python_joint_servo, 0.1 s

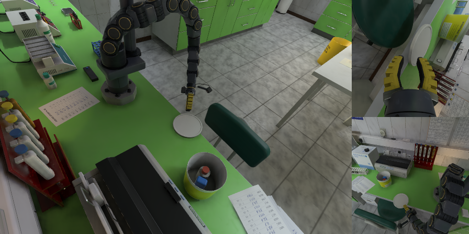R joints -56 24 -16 25 138 -17 76, 277 221 25, 60 -55 -58, 43 -39 81, 30. Camera 652 -254 644, -44 47 -76, 62 78 12
arm.servo_j([-0.976, 0.413, -0.282, 0.435, 2.411, -0.301, 1.320])
arm.gripper.move(0.030)

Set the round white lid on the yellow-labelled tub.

arm.servo_j([-0.973, 0.414, -0.283, 0.435, 2.410, -0.301, 1.322])
arm.gripper.move(0.028)
